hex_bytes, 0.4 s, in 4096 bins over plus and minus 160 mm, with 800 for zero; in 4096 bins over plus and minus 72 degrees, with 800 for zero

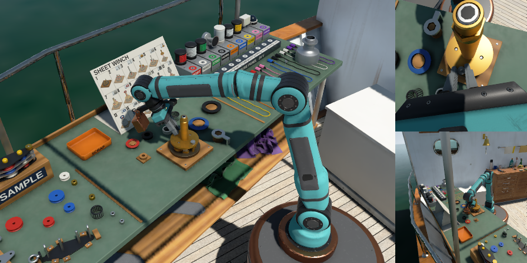R -92 1078 1302, 52 85 -10, -18 -1 -98, 18. Base. Camera 1168, 0 64 77, 100 0 0

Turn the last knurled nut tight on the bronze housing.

8077F58045CD7FAB88FFF800800800
